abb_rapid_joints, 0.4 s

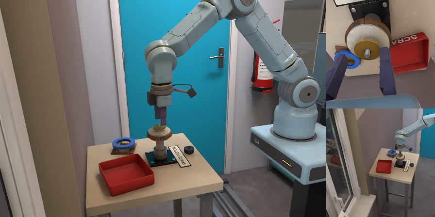R joints 8 35 21 92 -32 65 -4, 597 61 144, 0 0 -100, -7 100 0, 50. Torso joints 512. Camera 774 805 442, -22 -92 -32, -97 25 -4
MoveAbsJ [7.5,34.5,21.1,92.2,-32.1,65.4,-3.7], vmax, fine, tool0;
g_MoveTo 50.0;
Set_torso [511.7];

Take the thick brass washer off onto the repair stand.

MoveAbsJ [7.1,36.3,20.6,91.9,-32.1,63.6,-2.8], vmax, fine, tool0;
